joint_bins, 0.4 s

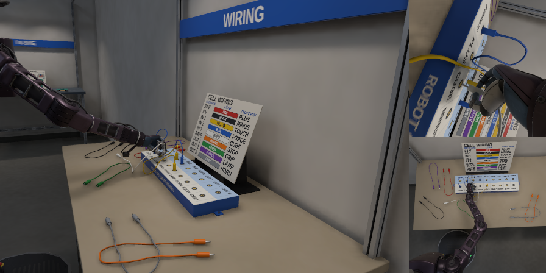R joints 48 34 -73 60 -24 -28 28, 672 -267 80, 63 -61 -47, 70 72 0, 3, tips 15 27 90, 15 47 91, 5 38 52, -9 36 47, -18 35 43. Torso joints 781. Base. Camera 260 -1453 481, 44 86 -25, 90 -44 3

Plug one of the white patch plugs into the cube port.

126 125 130 123 122 131 131 0 128 128 128 128 128 128 128 128 128 128 128 128 128 128 128 128 128 128 128
